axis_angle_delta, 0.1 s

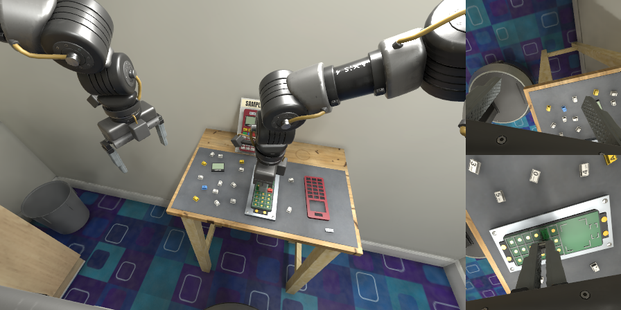R 475 -15 51, 0 0 -100, 99 -12 0, 8. L 452 295 152, 0 0 -100, 86 -50 0, 110. Base. Camera 129 14 541, 67 11 -73, 17 -99 0

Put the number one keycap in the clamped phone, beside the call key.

right position: -0.6 1.2 -0.3; rotation: 0.00 0.00 1.00 3.5; gripper: 0.6
left position: 0.0 0.0 0.0
base: 0.0 0.0 0.0
